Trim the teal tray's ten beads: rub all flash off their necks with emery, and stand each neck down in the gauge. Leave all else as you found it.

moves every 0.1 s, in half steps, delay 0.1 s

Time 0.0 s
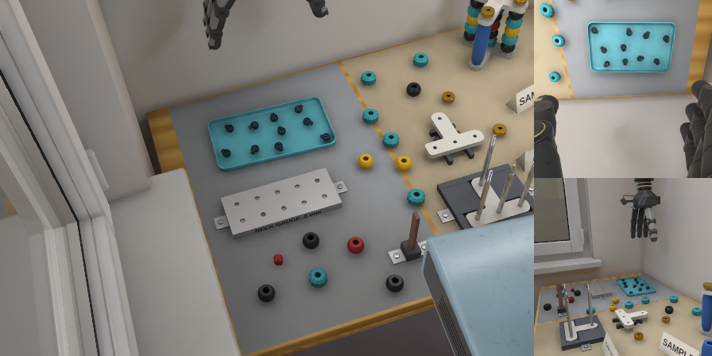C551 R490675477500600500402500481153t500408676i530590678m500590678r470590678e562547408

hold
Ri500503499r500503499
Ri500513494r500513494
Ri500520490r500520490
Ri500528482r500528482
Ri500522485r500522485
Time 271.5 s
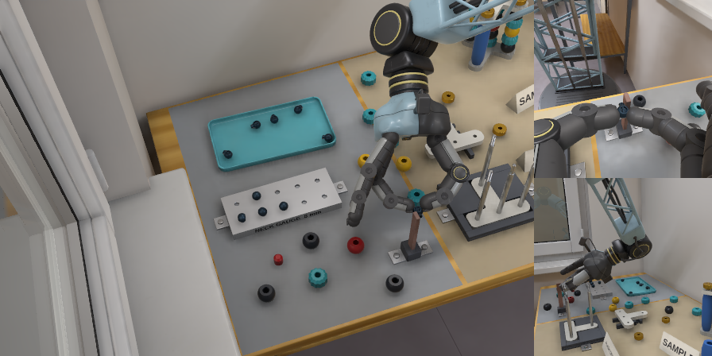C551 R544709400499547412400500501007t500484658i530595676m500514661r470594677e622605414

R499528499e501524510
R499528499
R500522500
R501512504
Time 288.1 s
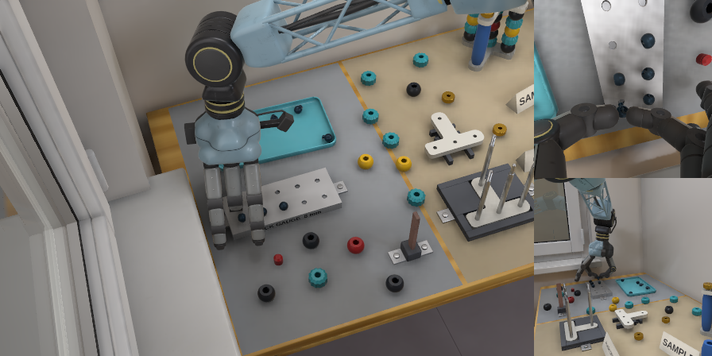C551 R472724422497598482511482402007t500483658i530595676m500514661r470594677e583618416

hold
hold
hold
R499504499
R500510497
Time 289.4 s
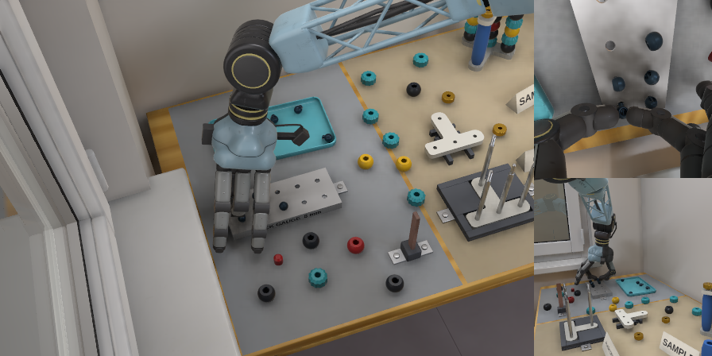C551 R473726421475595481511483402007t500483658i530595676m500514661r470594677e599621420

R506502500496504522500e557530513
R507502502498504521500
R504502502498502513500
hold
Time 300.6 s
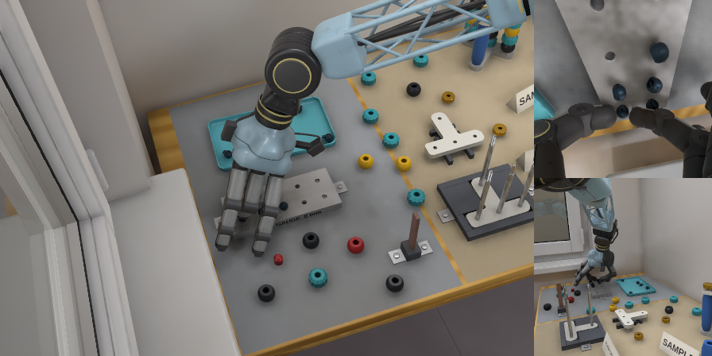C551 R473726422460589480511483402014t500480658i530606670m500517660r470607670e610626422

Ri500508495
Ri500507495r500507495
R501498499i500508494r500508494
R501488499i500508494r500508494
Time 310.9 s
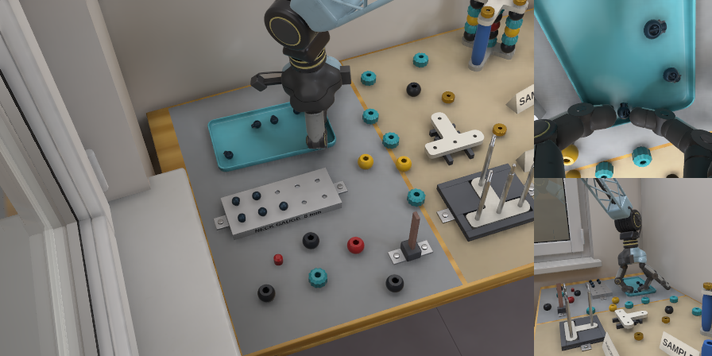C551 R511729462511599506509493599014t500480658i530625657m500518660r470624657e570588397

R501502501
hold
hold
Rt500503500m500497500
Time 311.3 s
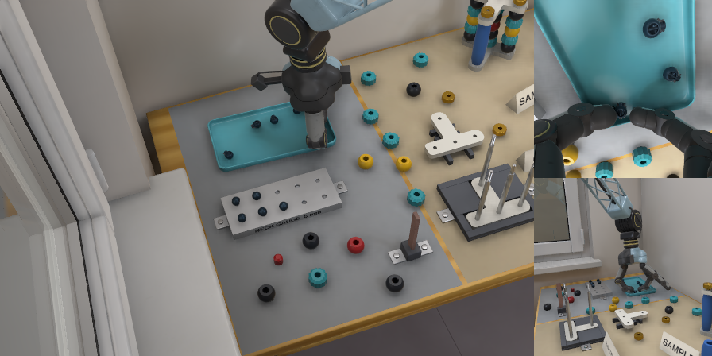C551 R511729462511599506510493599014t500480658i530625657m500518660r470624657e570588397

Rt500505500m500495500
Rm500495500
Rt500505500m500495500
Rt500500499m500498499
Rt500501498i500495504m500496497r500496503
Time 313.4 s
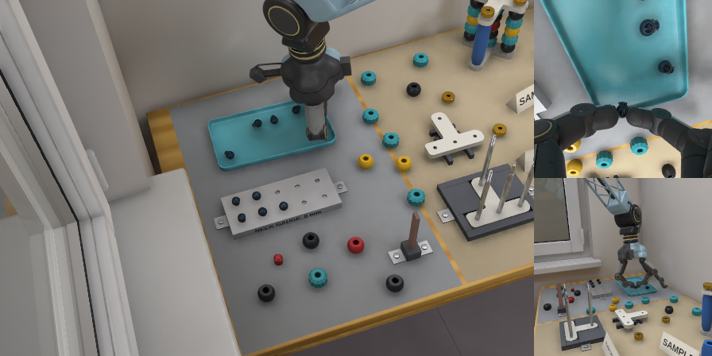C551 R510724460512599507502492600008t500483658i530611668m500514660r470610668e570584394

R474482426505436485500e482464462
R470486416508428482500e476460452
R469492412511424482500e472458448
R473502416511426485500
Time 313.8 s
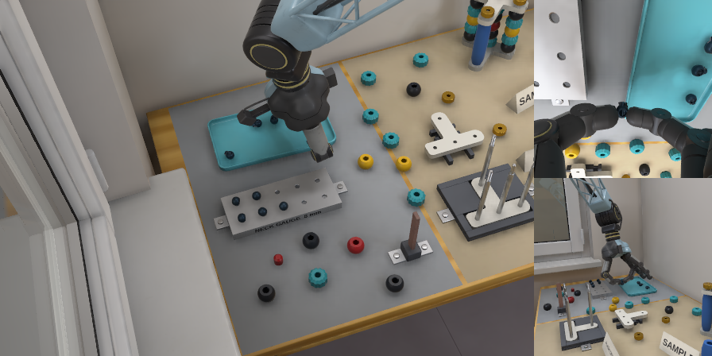C551 R506721447516597517461490592008t500483658i530611668m500514660r470610668e567578387

R475508425512434489500
R483514445509454492500
R490516468504474496500
R498514489501488499500
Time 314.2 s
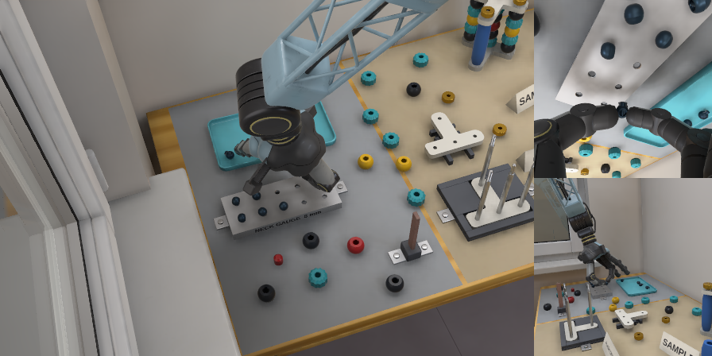C551 R500722432513594533423489563008t500483658i530611668m500514660r470610668e561571377

hold
hold
hold
R500504500497498500500
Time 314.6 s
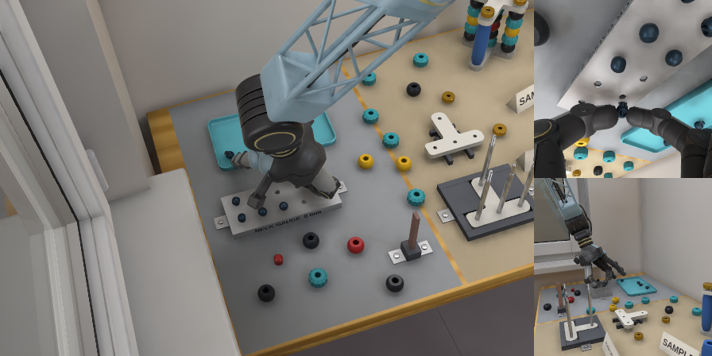C551 R500724430512593534419489558008t500483658i530611668m500514660r470610668e560571376

R500508500496496501500
R501510501496494501500
R500508500496494501500
R499504499496496501500
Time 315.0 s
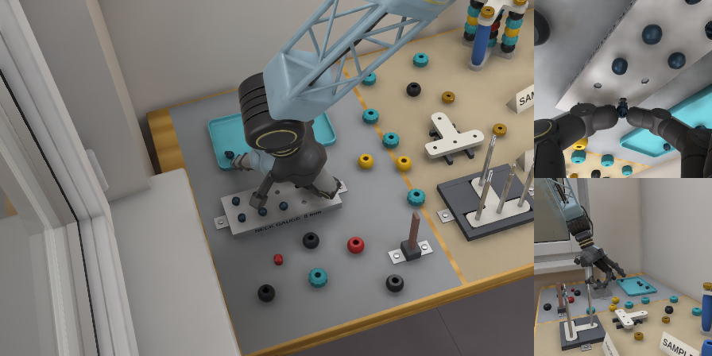C551 R500726430511594532418490556008t500483658i530611668m500514660r470610668e561572378

hold
hold
hold
Rt500501500m500498499
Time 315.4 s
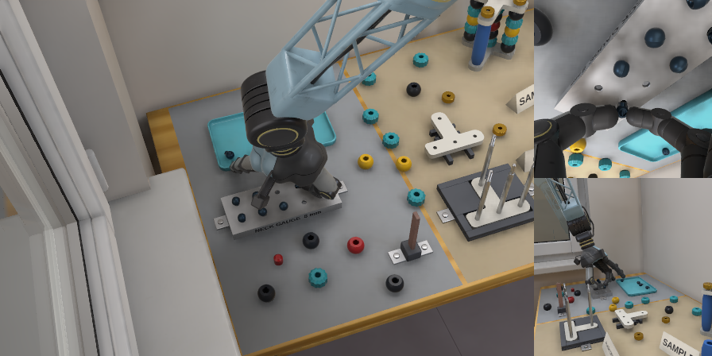C551 R500726430510595531417491555008t500483658i530611668m500514660r470610668e562572379

Rm500499500
Rt500499500m500501500
hold
Rt500498500m500502500
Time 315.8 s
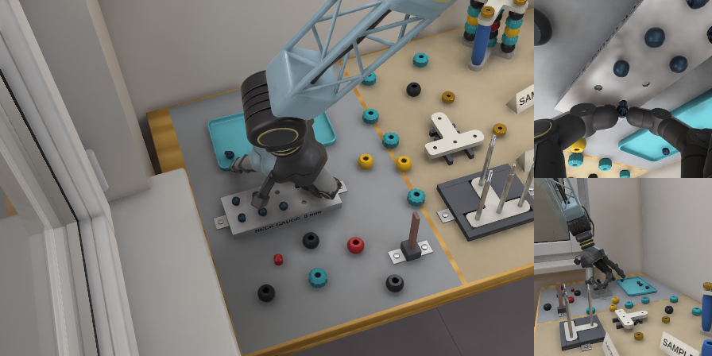C551 R500726430510595531417491555009t500482658i530611668m500514660r470610668e562572379

Rt500497500i500503498m500503500r500503498
Rt500498500i500508494r500509494
Rt500499500i500511492r500510493
Ri500510492r500509493
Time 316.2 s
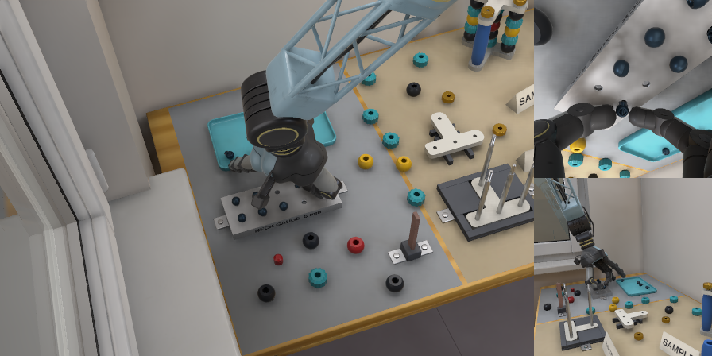C551 R500726430509595531417491555014t500480658i530617664m500517660r470617663e562572379

Ri500507494r500507494
R500500500499500501500r500505496
R501500501488504511500i500502498
R503500503476506521500r500502499
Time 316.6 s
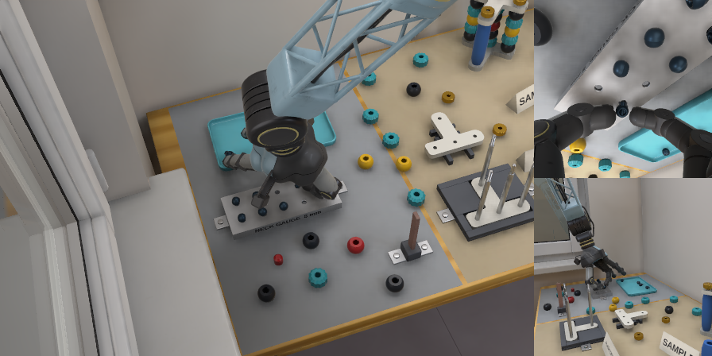C551 R499726430507596527418490556014t500480658i530624658m500517660r470624657e564572381

R504500504469508528500i500501499e587510551
R506500503466508534500e589514551
R504500502464508535500e595522554
R504500504466508536500e603532560
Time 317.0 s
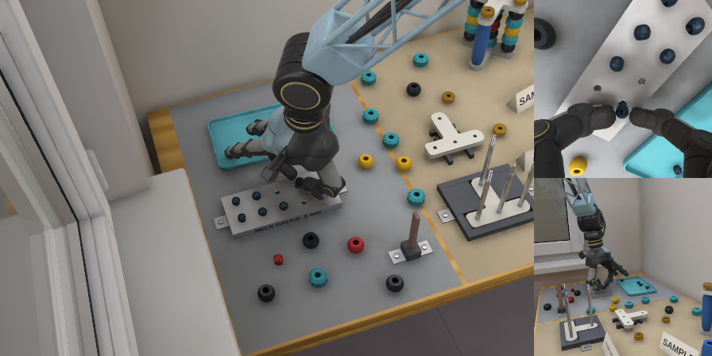C551 R500726430490599508423487562014t500480658i530624657m500517660r470625657e577574388

R504500504468508537500e610544562
R503500503470506538500e613556562
R503500503473506535500
R503502503477504531500
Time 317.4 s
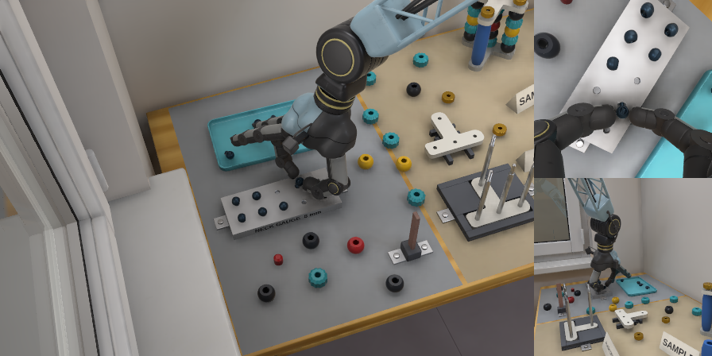C551 R500726430465593488430483569014t500480658i530624657m500517660r470625657e598582400

R503500500485502522500
R503500500492502510500
R499500499
hold
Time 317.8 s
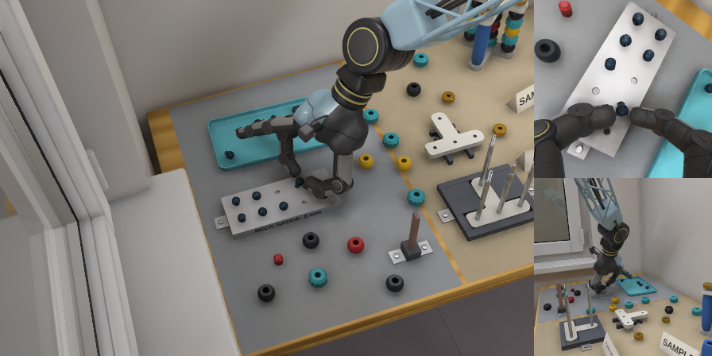C551 R500726430454587481434481572014t500480658i530625657m500517660r470625657e613592407

hold
hold
R499500499
R499500499
R499500499499500501500
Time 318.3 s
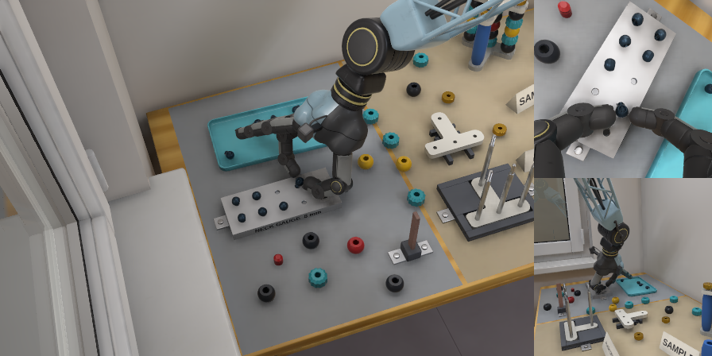C551 R500726430454587481434481572014t500480658i530625657m500517660r470625657e613592407

hold
hold
hold
Rt500502500m500498500
Rt500505500m500495500
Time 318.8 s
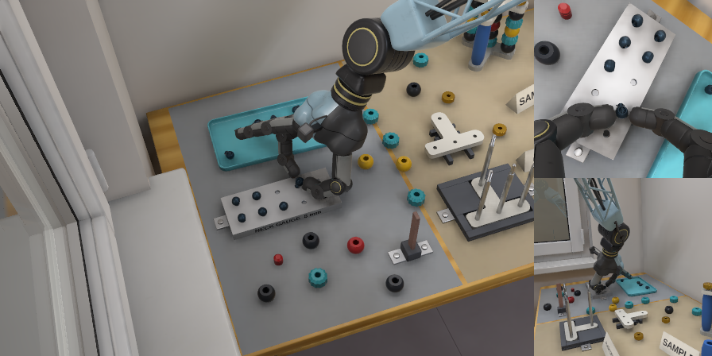C551 R500726430454586480434481572014t500480658i530625657m500517660r470625657e613593408

Rm500495500
Rt500505500m500495500
Rt500500499m500498499
Rt500501498i500496503m500495497r500498502
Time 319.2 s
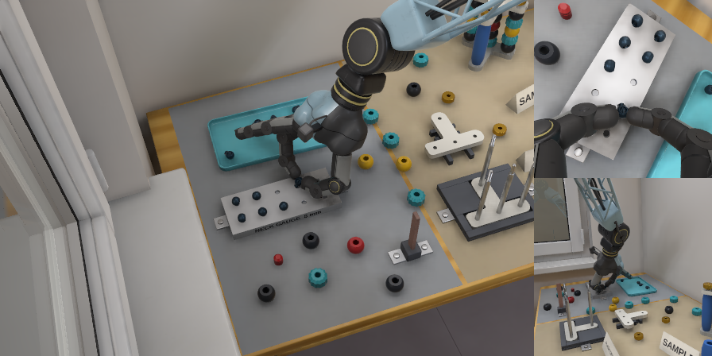C551 R500726430454586480434481572008t500483659i530625657m500514661r470625657e613592408

R500500500t500502497i500493506m500494496r500493506
Rt500503498i500493506r500491507
R500496500i500492506r500491507
R500484500i500492506m500495498r500492506
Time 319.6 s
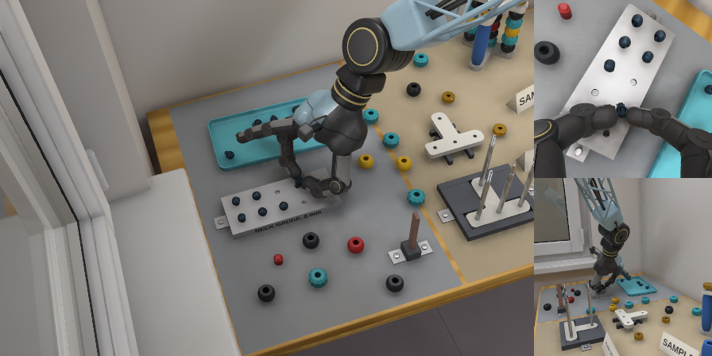C551 R500726430454586480434481572008t500482658i530618662m500513660r470617663e613592408

R500472500i500492506r500492505
R500478500t500504498i500492505r500492505
Ri500492505r500493505
Ri500493504r500492504
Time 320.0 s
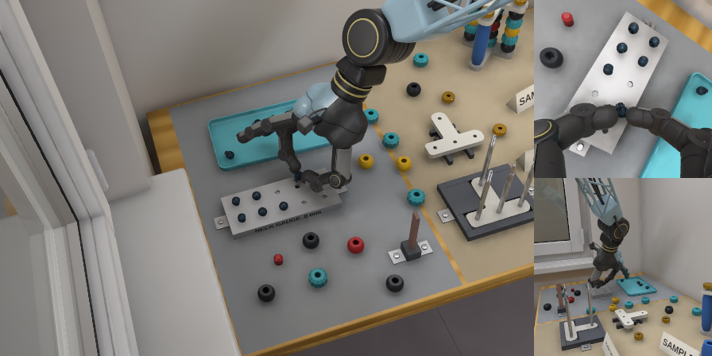C551 R500722430454586480434481572008t500482658i530607670m500513660r470608670e614590406

Ri500493504r500494503
Rr500497501
Rr500498501
R503498497500498500500t500505498i500499500m500493497r500499500
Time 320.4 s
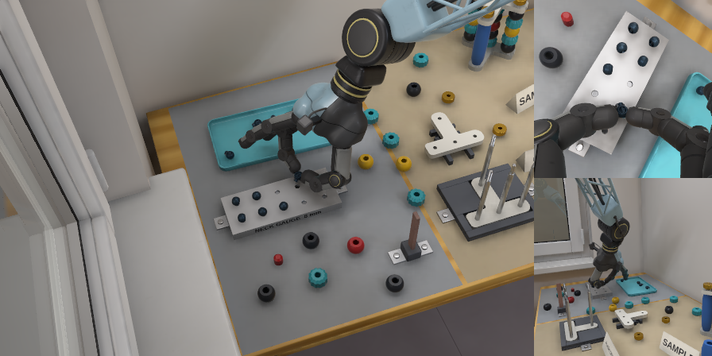C551 R500722430454586480434481572008t500483658i530601673m500513660r470602673e614590406

R513488491496488504500t500507496i500501499m500489494r500500501
R526478482490476509500t500510494i500499500m500485491r500499501
R545474470479460516500i500497502m500484491r500497502
R559474458469444520500i500495502
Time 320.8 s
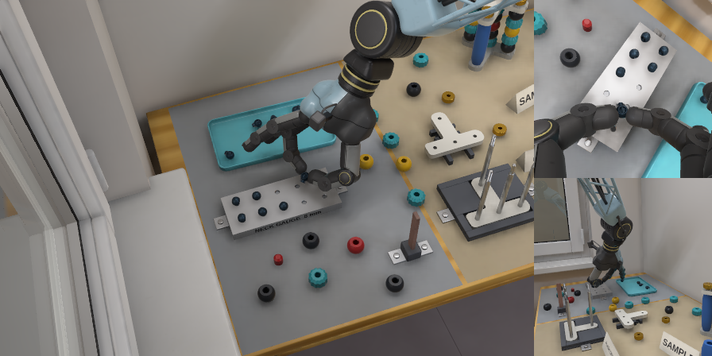C551 R504719427453583471426481565008t500483658i530601673m500514660r470601673e620593408

R566476454464436519500i500496502r500497501e542582535
R566476454462436515500i500497502r500497501e489552526
R561474451461436511500e460546525
R561476451457436506500i500498501r500497501e439544525
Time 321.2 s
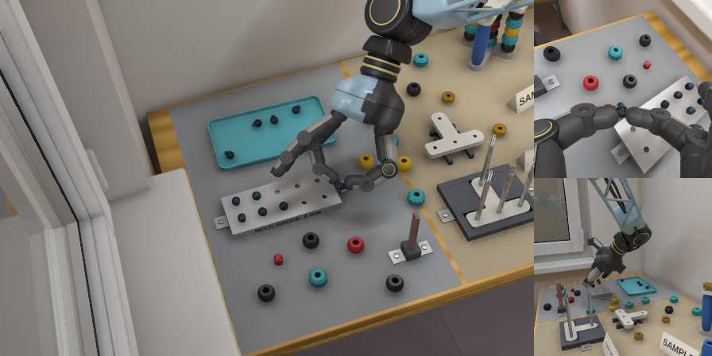C551 R519713415469563429405482526008t500483658i530596676m500513661r470597675e627609415

R562478449456436502500e431548525
R559476446458434498500
R559480449461436495500
R550492460472456493500
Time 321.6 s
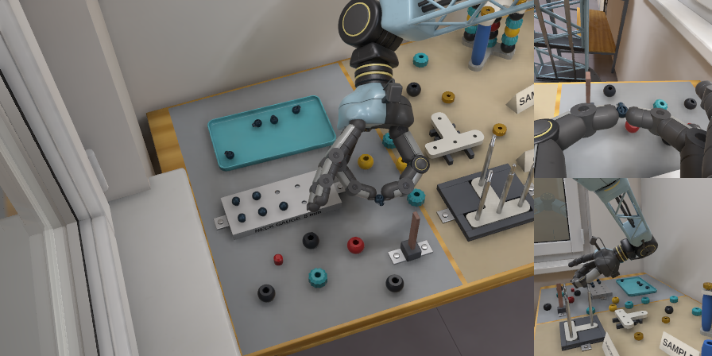C551 R533707404506539408402483486008t500483658i530594676m500513661r470595676e615619420

R537506469485476495500
R522506483
hold
R500500500499498499500
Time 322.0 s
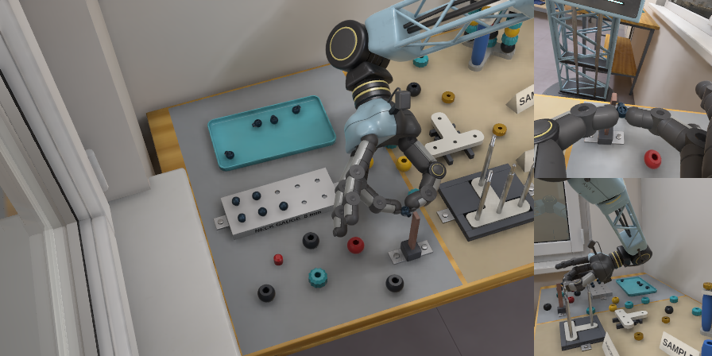C551 R539708399517533407404484477008t500483658i530594676m500513661r470594676e613622420

hold
hold
hold
R502498496519488507500
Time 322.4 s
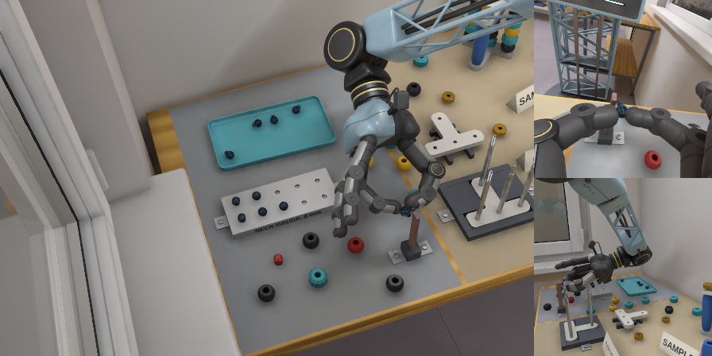C551 R539708400517532407404484477008t500483658i530594676m500513661r470594676e613622421

R503498492535476512500
R502502490526482508500
R504516496
R504530502
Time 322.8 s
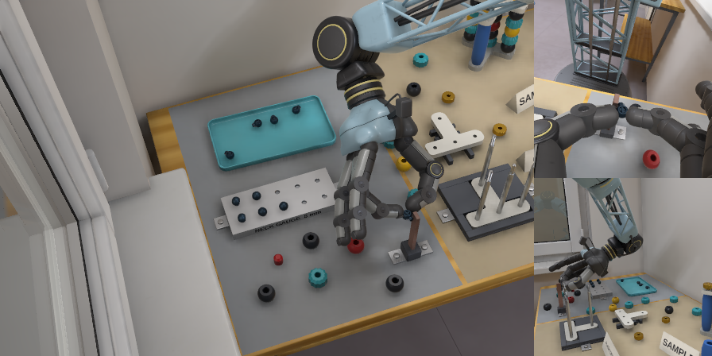C551 R539710398525548416408484464008t500483658i530594676m500514661r470594676e611614418

R503538500
R503544500
R503544500
R500534500
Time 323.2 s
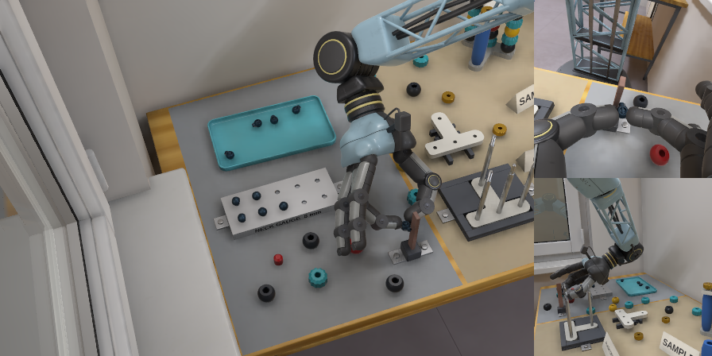C551 R539717398525548416408484464008t500483658i530594676m500514661r470594676e610618419

R497522503
R497500503
R499476501e507488496
R500456500e512474492
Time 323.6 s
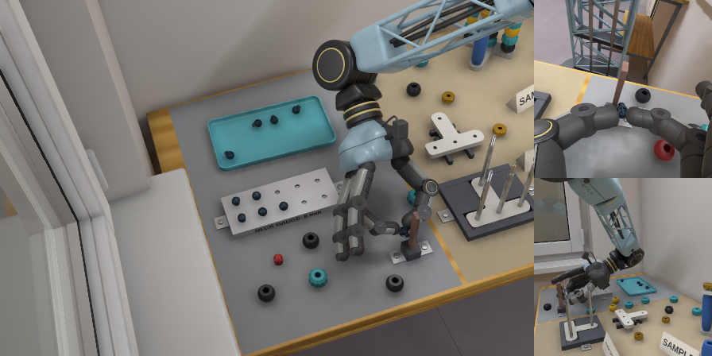C551 R539719399525548416408484464008t500483658i530594676m500514661r470594676e609620420

R500446500e509464489
R501452499500498500500e506466489
R503464497e506478492
R503488497500500500500
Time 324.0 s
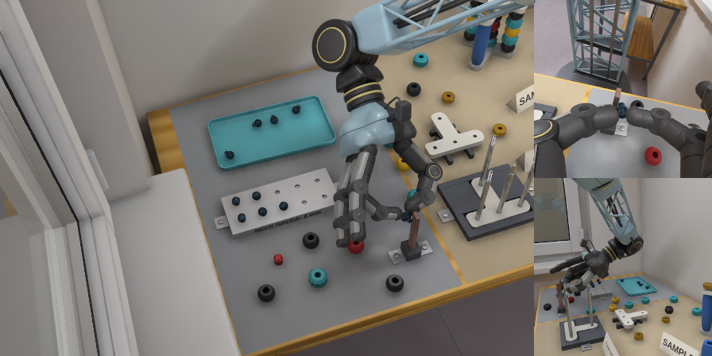C551 R539709398526548416408484463008t500483658i530594676m500514661r470594676e611614418

R503510497
R504528499
R503540500
R503546500
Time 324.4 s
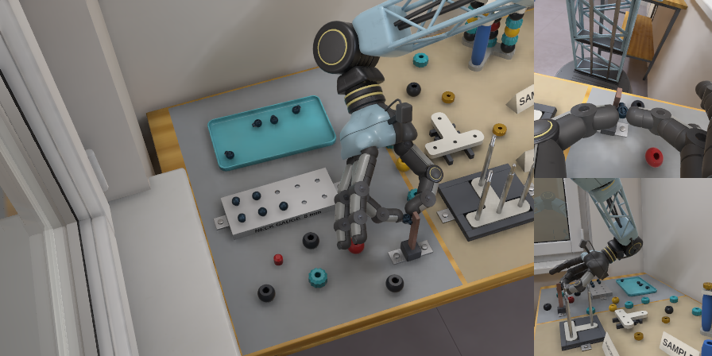C551 R539714398525548416408484463008t500483658i530594676m500514661r470594676e611616419

R503546500
R499536501
R497522503
R497498503
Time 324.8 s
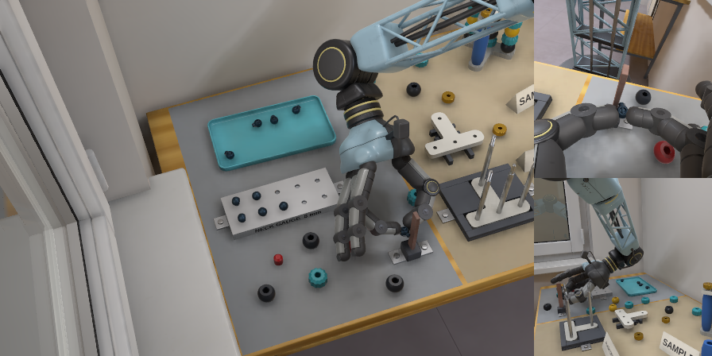C551 R539721399525548416408484463008t500483658i530594676m500514661r470594676e609621420

R500476500
R500456500
R500448500
R500454500
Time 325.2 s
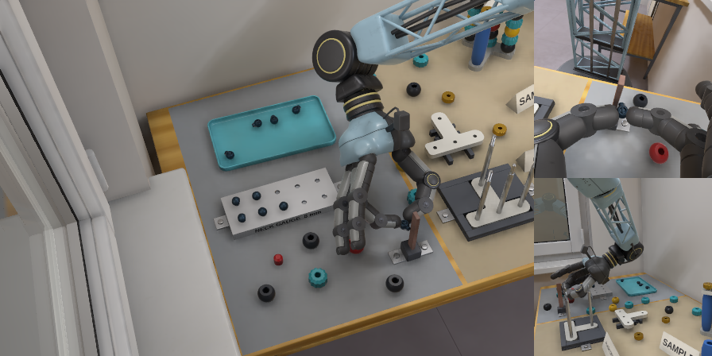C551 R539713399525549416408484463008t500483658i530594676m500514661r470594676e610616419

R499466501e506484495
R497482503e503498500
R498492504
R500496503
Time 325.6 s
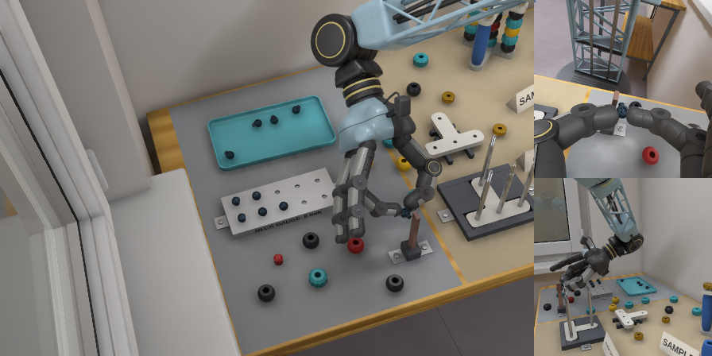C551 R538708399525549416408484463008t500483658i530594676m500514661r470594676e611613418

hold
hold
hold
R503502497485506495500
R506504495472512490500
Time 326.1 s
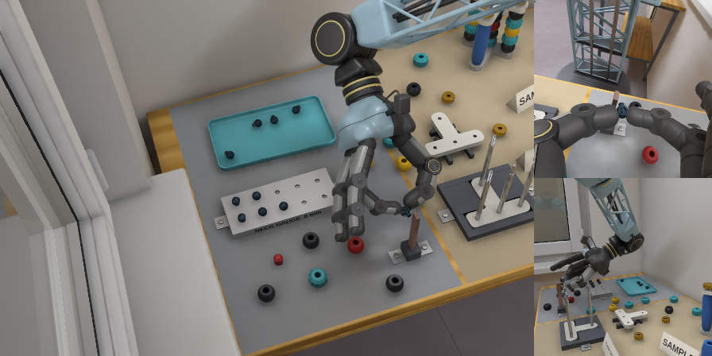C551 R538708399525548416408484464008t500483658i530594676m500514661r470594676e611615418

R506512495479510492500
R504518496
R502528496
R501540499
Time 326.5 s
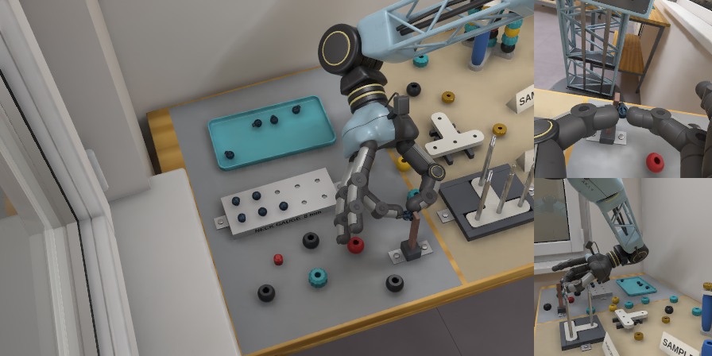C551 R539710398522536409406485471008t500483658i530594676m500514661r470594676e611621420

R503544500
R503544500500500500500
R499534501
R497522503
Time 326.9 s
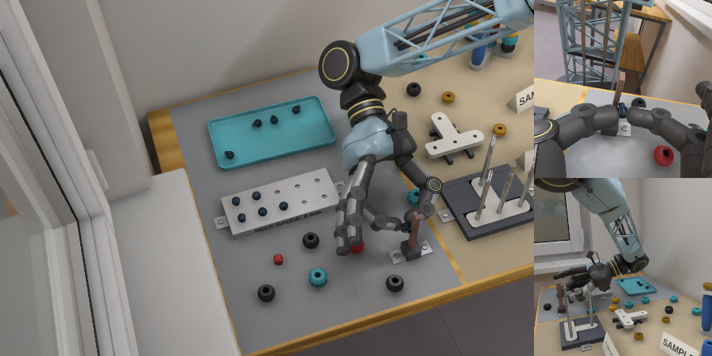C551 R539720398522536409406485471008t500483658i530594676m500514661r470594676e609628422

R497498503
R500476500
R500456500
R500446500
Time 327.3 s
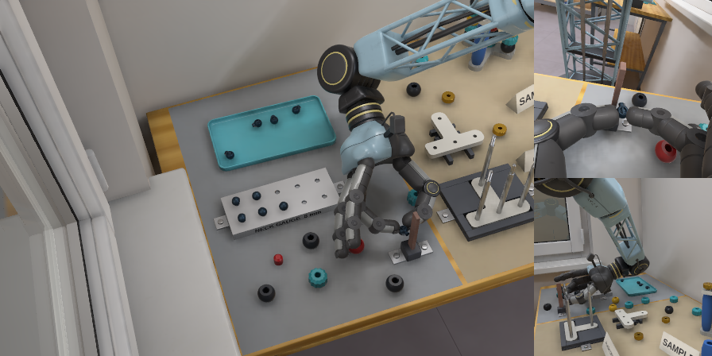C551 R539719399522536409406485471008t500483658i530594676m500514661r470594676e609627422

R501452499e512472492
R504464499
R504488499t500509495m500483489
R503510497
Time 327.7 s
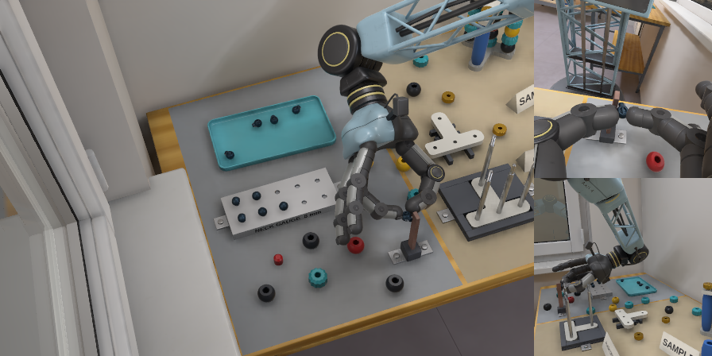C551 R539709399522536410406485471008t500483658i530594676m500514661r470594676e612620420

R503530497
R501540499
R501544499
R501544499
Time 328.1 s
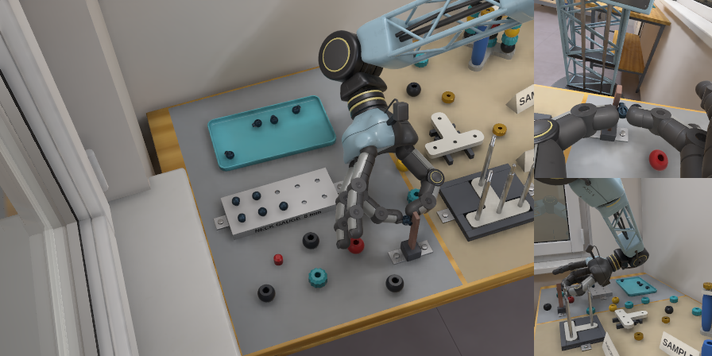C551 R539714398522536409406485471008t500483658i530594676m500514661r470594676e611624421

R500536500
R499524501
R499500501
R499476501
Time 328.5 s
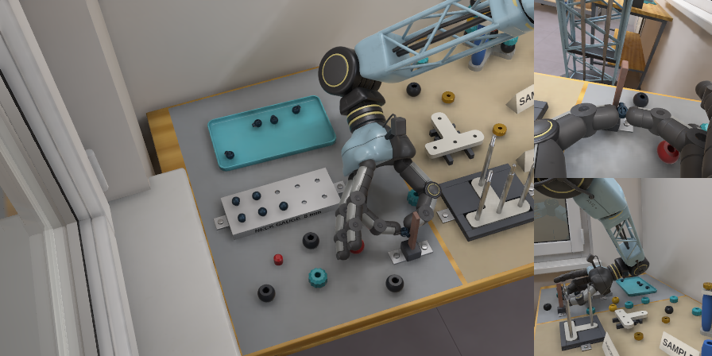C551 R539721399522536409406485471008t500483658i530594676m500513661r470594676e609628422

R500456500
R500446500
R501452499
R501464499
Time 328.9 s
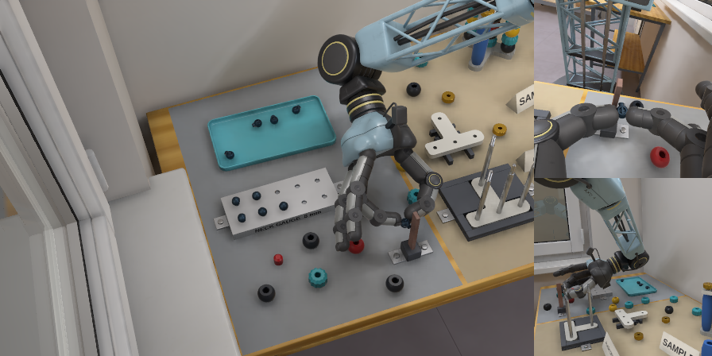C551 R539713399522536409406484471008t500483658i530594676m500513660r470594676e610623421

R501488499
R504510499
R504530499e502528509
R503540497
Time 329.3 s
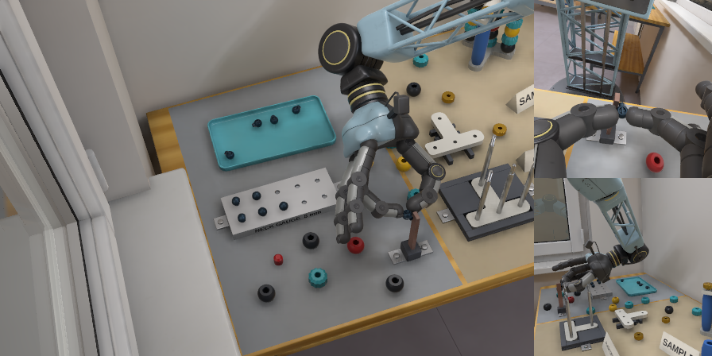C551 R539710399522536409406484471008t500483658i530594676m500514660r470594676e611620420

R503546500
R501546499
R500536500
R499522501
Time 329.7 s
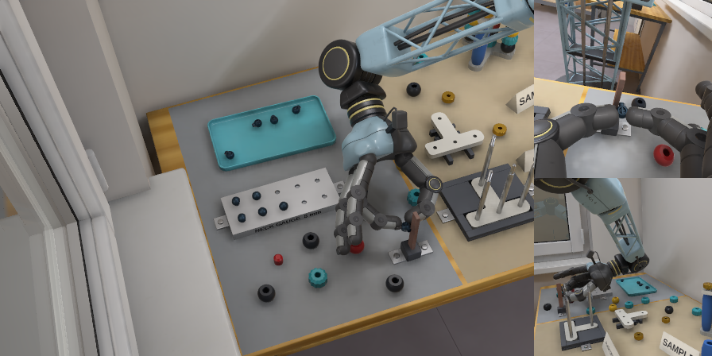C551 R539719399522536409406485471008t500483658i530594676m500513660r470594676e610628422

R497500500
R497476500
R500456500
R501446501
